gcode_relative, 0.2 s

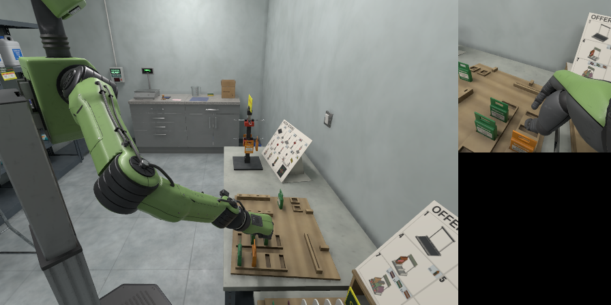R 389 -531 1008, 35 21 -91, 72 -69 12, 11, tips 15 28 125, 15 65 125, 7 43 74, -10 40 66. Base. Camera -112 -877 1579, 64 64 -42, 71 -70 1

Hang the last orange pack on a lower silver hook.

G91 G1 X-14.9 Y-1.3 Z-7.1 A5.7 B0.0 C-2.1 S10.6
